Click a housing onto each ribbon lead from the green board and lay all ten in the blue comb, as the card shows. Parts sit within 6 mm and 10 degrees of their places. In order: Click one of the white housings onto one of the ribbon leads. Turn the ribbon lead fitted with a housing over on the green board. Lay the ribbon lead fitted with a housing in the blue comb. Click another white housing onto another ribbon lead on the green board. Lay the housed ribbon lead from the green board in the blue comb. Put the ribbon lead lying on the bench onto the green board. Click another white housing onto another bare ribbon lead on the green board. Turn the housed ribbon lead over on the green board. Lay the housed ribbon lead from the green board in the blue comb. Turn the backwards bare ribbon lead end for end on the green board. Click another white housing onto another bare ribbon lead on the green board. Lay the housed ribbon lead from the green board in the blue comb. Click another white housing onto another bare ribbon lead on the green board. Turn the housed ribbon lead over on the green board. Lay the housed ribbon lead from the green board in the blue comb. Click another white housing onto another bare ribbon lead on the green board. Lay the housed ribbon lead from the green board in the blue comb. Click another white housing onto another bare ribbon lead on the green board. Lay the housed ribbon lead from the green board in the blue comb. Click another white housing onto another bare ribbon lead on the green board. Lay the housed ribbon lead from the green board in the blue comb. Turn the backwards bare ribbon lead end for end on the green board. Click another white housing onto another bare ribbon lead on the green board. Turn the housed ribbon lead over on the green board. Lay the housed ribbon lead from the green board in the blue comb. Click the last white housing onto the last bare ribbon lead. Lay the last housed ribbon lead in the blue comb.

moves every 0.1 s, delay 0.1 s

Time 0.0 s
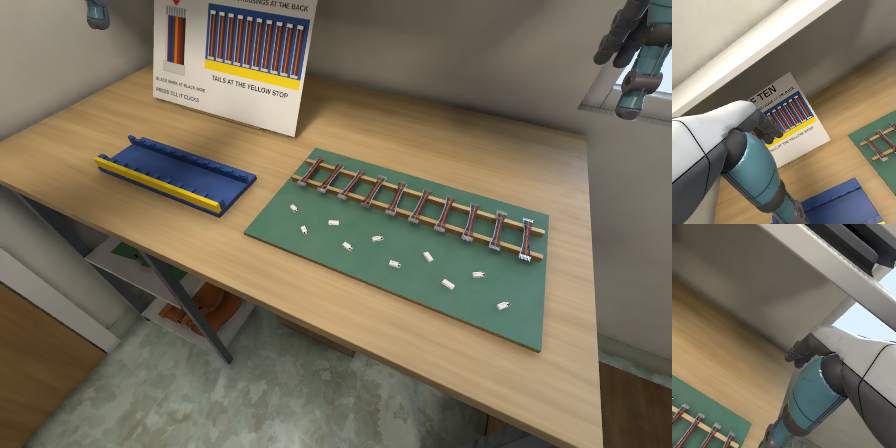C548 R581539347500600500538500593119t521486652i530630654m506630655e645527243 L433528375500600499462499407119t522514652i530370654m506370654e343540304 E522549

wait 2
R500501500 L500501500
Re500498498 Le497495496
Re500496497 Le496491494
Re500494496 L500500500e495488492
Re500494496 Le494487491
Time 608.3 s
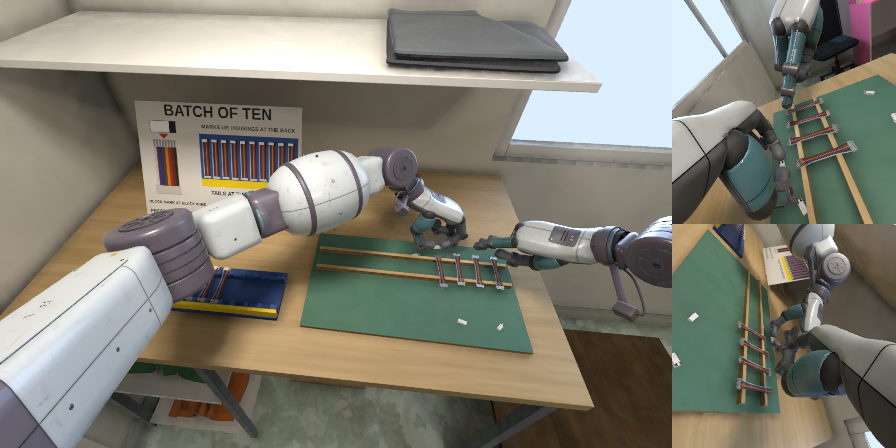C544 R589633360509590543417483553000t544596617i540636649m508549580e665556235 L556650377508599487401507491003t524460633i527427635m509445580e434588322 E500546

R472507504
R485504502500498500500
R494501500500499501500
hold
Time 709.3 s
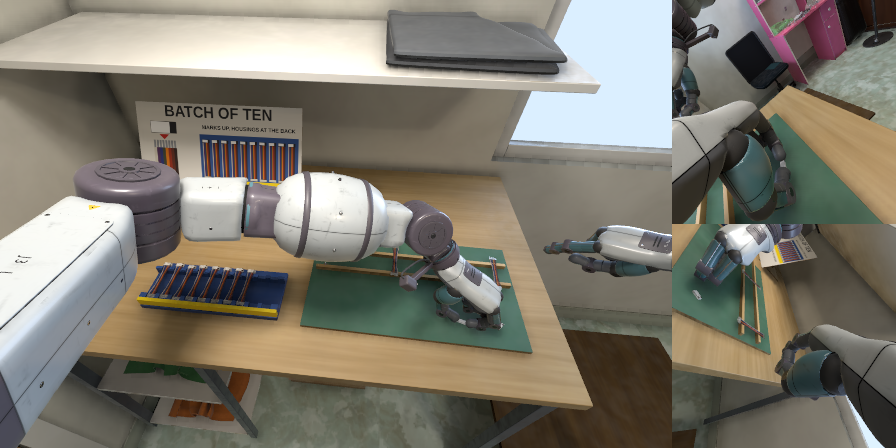C544 R629630354511590542420483557000t544596617i540636650m508549580e668535220 L561654331506600497407507536003t524460633i527428636m509445587e428570329 E500546

hold
Lt501493498i501507497m500500496
hold
hold
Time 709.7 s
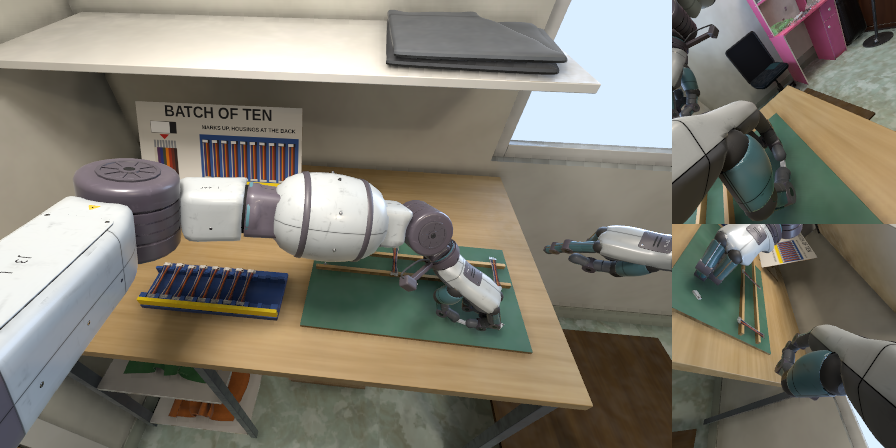C544 R629630354511590542420483557000t544596617i540636650m508549580e668535220 L561653331506600497407507536003t524460633i527428636m509445582e428570329 E500546

L500501500t501492497m500499497
L500498500
L500494499
L500489500500499500500e499489503
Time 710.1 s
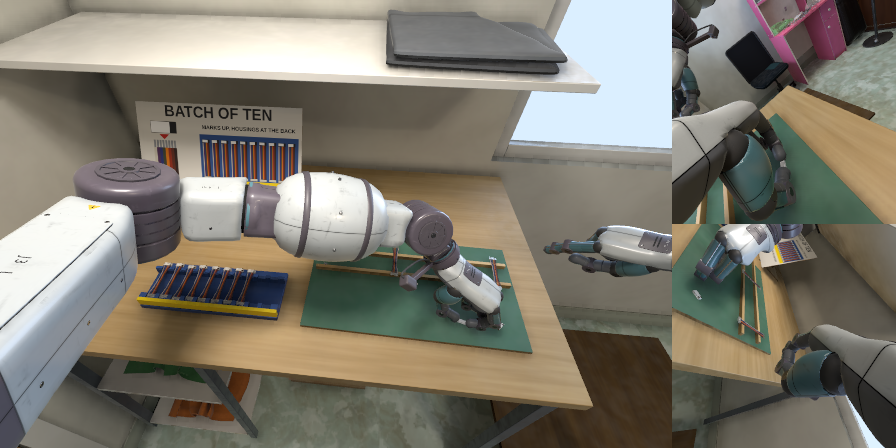C544 R629631354511590542420483557000t544596617i540636650m508549580e668535220 L561653331506600497407507536004t524460633i527428636m509444579e427570329 E500546

L498486502
L496485508499498500500
L490484519498496501500
R498500500 L484483531498494501500
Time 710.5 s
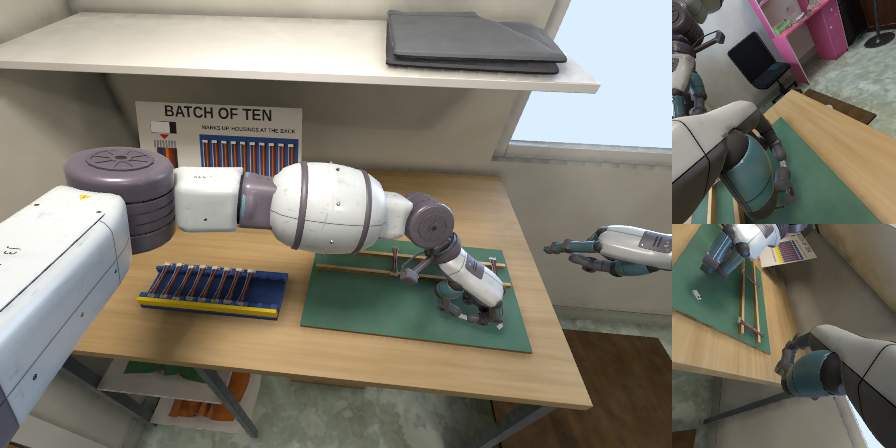C544 R629630354510590542420483557000t544596617i540636650m508549580e668535220 L560647333506600496406507534004t524460633i527428636m509444579e425566330 E500546

R492500502 L479485540497493501500e484493500
R483501503 L477490542497493500500e485496499
R470501505500501500500 L477494543497493501500e488498498
R459500508 L479496542498493501500e491500498
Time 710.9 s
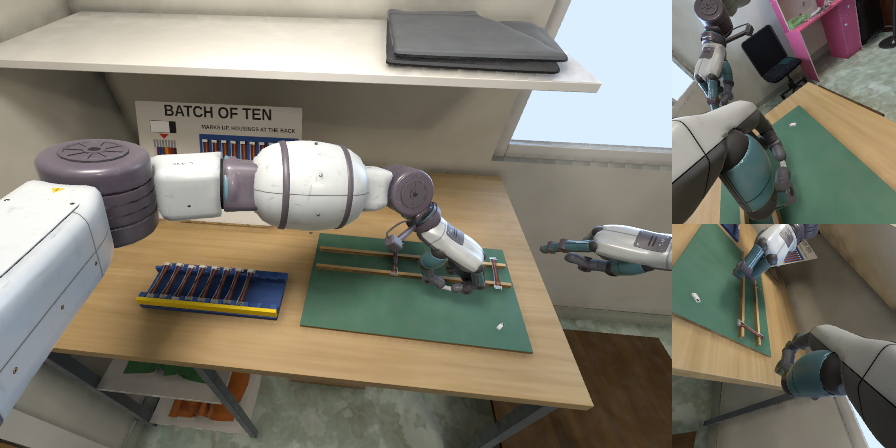C544 R625630354511590542420483557000t544596617i540636650m508549580e668537221 L551642349506600493403507524004t524460633i527428636m509444579e419563329 E500546

R452502509 L479499540498494501500e493501498
R451502509 L479501539498494501500e495502499
R449500509 L480501541498493500500e497502499
R445502509501501500500e494530522 L479505542497493501500e500504499
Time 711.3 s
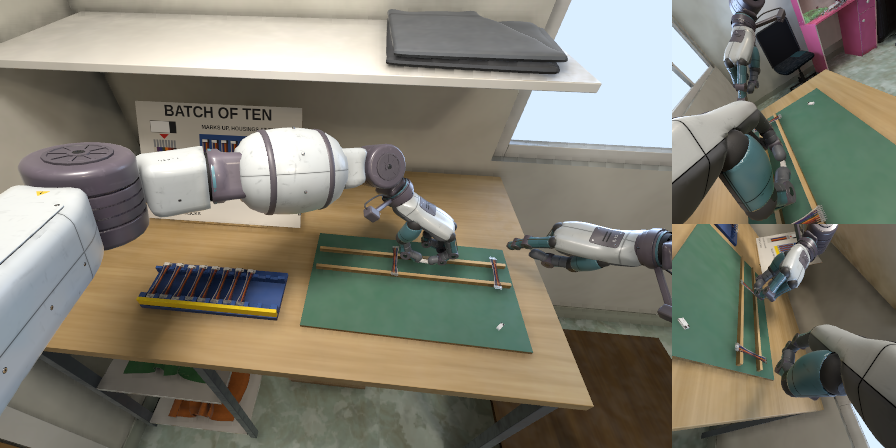C544 R606631358511590542420483558000t544596617i540636650m508549580e667548227 L543641365506599490401507515004t524460633i527428636m509444579e417564329 E500546

R443502510 L478508543497493501500e503505499
R442502511 L479513541498493501500e506508499
R443503510 L484517531499494501500e506509499
R443503510500501500500 L492518516499496501500e505509498
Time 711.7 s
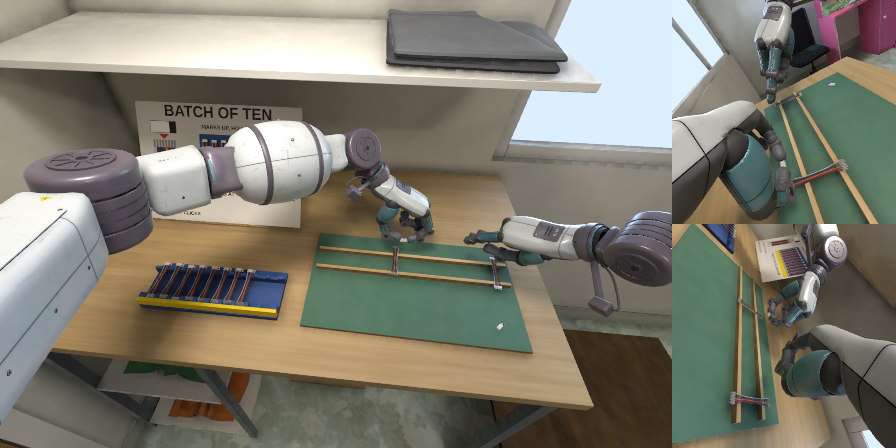C544 R582632362511590542421482559000t544596617i540636650m508549580e663563238 L534645382506599486400506505004t524460633i527428636m509444579e419568328 E500546

R443504509 L498513506e503506499
R446503509 L500505502501499500500e500502499
R454504507
R467503506
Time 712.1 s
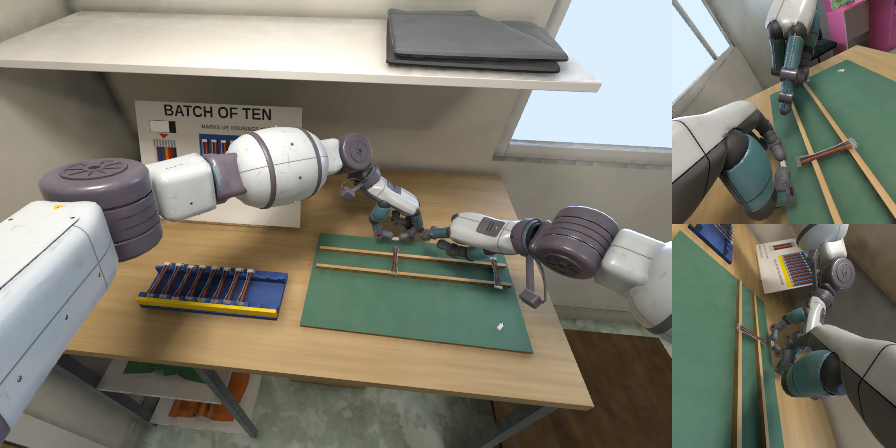C544 R560634366512590542422483560000t544596617i540636650m508549580e654580250 L532649385506599486400506502004t524460633i527428636m509444579e420569328 E500546

R482504502
R493502501
hold
hold
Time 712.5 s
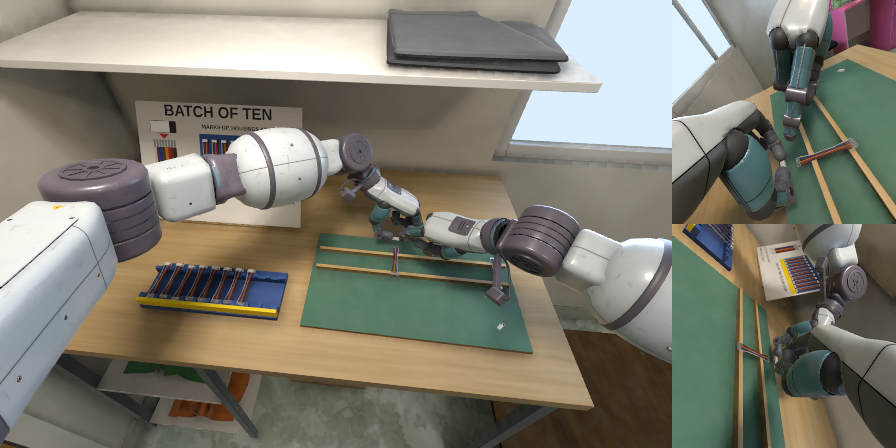C544 R553635367512590542422482560000t544596617i540636650m508549580e651584253 L533649385506599486400506502004t524460633i527428636m509444579e420569328 E500546

hold
R498512495 L499501498501498500500
R496523491 L499502496503497501500
R496527490 L498502495504497501500
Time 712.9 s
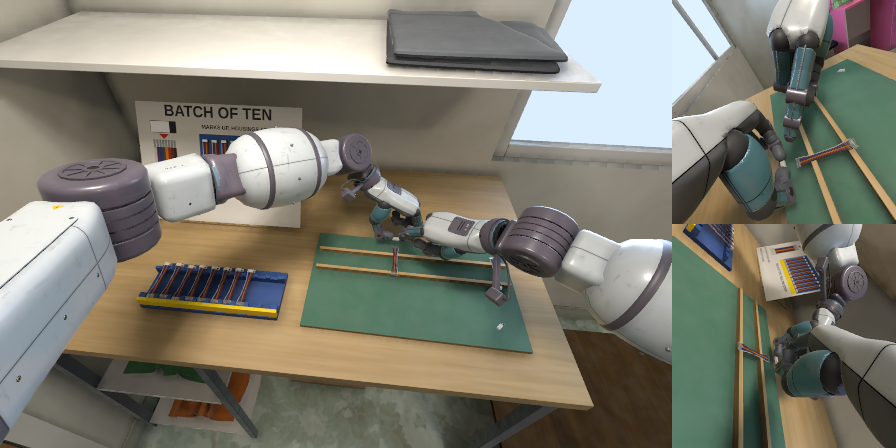C544 R552638366512590542421483559000t544596617i540636650m508549580e651586252 L532650384506599487400506500004t524460633i527428636m509444579e418569327 E500546

R497521494 L499501495504498501500
R499516497 L499501495504498501500
R499511499 L499502496504497501500
R500507500 L498501498503498500500
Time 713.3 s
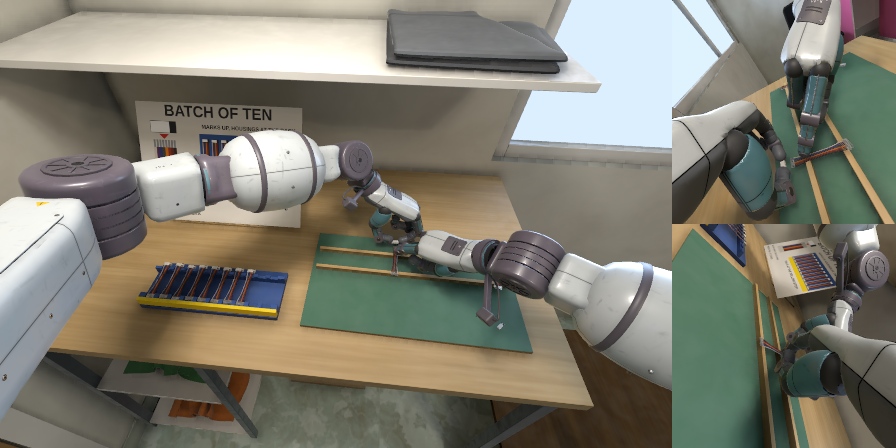C544 R552646364512590542422482559000t544596617i540636650m508549580e650589250 L532650383504600493400504497004t524460633i527428636m509444579e414566327 E500546

R500506499 L499501499
R501507499i501500500
R501508500
R501509500
